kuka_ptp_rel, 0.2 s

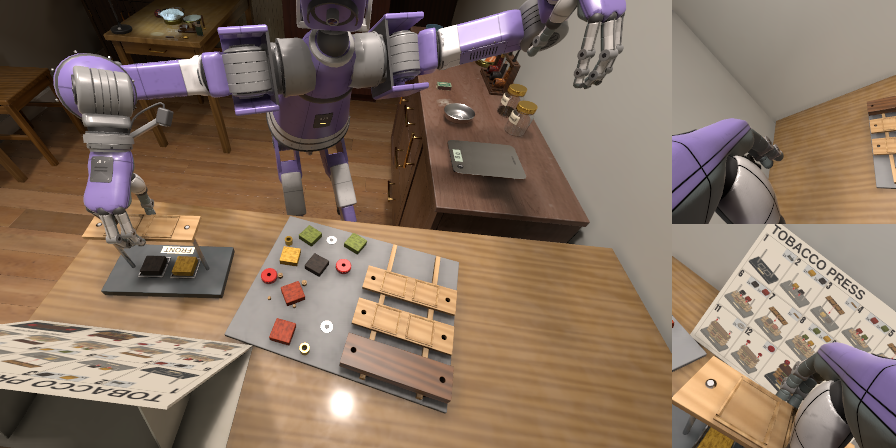R joints 146 106 -91 128 75 -82 40, 389 -435 982, 0 2 -100, 95 -32 -1, 51, tips 15 11 125, 24 77 126, 7 77 126, -10 44 55. L joints 160 67 -70 106 96 -110 40, 419 300 1215, 0 0 -100, -100 0 0, 96, tips 15 12 123, 21 -106 124, 4 -106 125, -13 -107 122. Torso joints 333. Base. Camera 837 -228 1438, -61 22 -76, 29 96 4

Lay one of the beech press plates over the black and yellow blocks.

R: PTP_REL {A1 -0.78, A2 0.54, A3 -0.82, A4 0.40, A5 -0.84, A6 1.34, A7 0.22}
R: GRIP(35.6)
